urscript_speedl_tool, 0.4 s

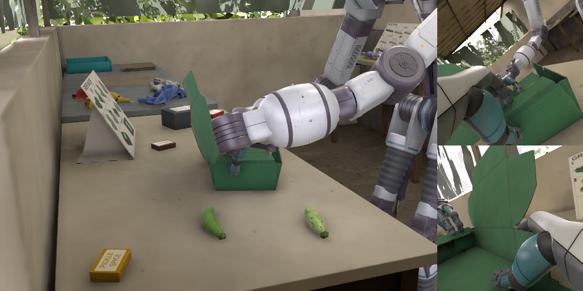R 4 483 1534, 11 54 -84, -86 -36 -35, 60, tips 34 22 153, 30 102 155, 6 104 154. L 34 422 1288, -8 86 50, -9 49 -87, 51, tips 22 -22 153, 30 -94 154, 5 -94 154. Base. Camera 1285, -1 28 96, 100 3 0

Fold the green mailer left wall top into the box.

speedl(in_tool([0.000, 0.000, 0.000, 0.00, 0.00, 0.00]), a=5) # right
rq_move(67) # right
set_thumb([-0.010, -0.060, -0.004]) # right
set_index([0.000, 0.037, 0.000]) # right
set_middle([0.000, 0.017, 0.003]) # right
speedl(in_tool([0.000, 0.000, 0.000, 0.00, 0.00, 0.00]), a=5) # left
rq_move(183) # left
set_thumb([0.001, -0.003, 0.000]) # left
set_index([0.000, 0.003, 0.001]) # left
set_middle([0.000, 0.003, 0.000]) # left
set_base([0.000, 0.000, 0.000])
